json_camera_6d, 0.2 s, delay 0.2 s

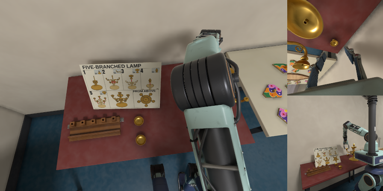R 349 -192 763, 38 6 92, -73 -59 34, 76. Base. Camera 814, -4 -42 -90
{"arm": {"position": [0.349, -0.192, 0.763], "rotation": [-0.568, 0.803, 0.179, -0.731, -0.592, 0.339], "gripper": 0.076}, "base": [0.000, 0.000, 0.000]}

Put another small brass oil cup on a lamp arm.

{"arm": {"position": [0.392, -0.193, 0.853], "rotation": [-0.692, 0.664, 0.284, -0.554, -0.740, 0.382], "gripper": 0.076}, "base": [0.000, 0.000, 0.000]}
